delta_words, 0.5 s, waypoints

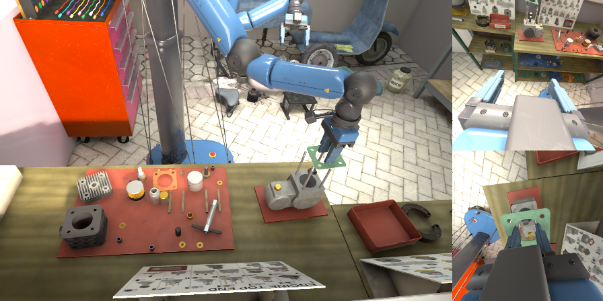R 337 549 528, 2 100 0, 17 -1 -98, 33. L 330 496 1116, -3 54 -84, -100 0 4, 94. Base. Camera 803, 6 72 69, 100 -8 0

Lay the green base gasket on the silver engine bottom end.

R left 10 down 10 away 6 tipnear 1 ccw 2 tipleft 6 open 2 L left 1 up 1 B500500500
